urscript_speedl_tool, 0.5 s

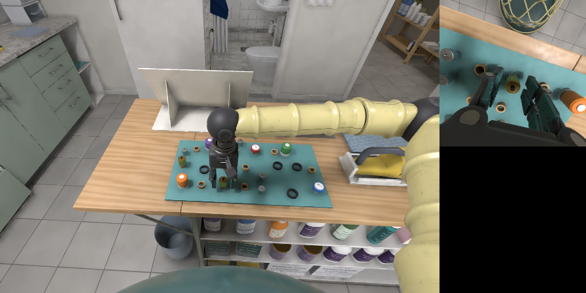R 12 571 407, 0 100 0, -100 0 4, 46. Base. Camera 624, 0 72 70, 100 0 0

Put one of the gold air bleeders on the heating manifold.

speedl(in_tool([0.000, 0.001, 0.007, 0.00, 0.00, 0.00]), a=5)
rq_move(255)
set_base([0.000, 0.000, 0.000])
